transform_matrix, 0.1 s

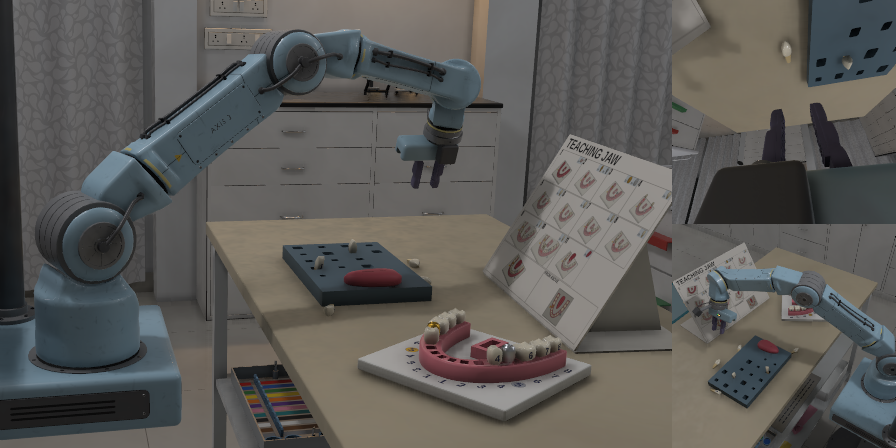R 681 262 175, -2 36 -93, -100 -5 0, 27. Base. Camera 41 -1372 494, 26 94 -23, 96 -26 3
matrix: 0.047 -0.999 -0.016 0.681 -0.933 -0.050 0.357 0.262 -0.357 -0.002 -0.934 0.175; gripper: 0.027
base: 0.000 0.000 0.000

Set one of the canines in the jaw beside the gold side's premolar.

matrix: 0.054 -0.998 -0.023 0.681 -0.905 -0.059 0.422 0.260 -0.423 -0.002 -0.906 0.153
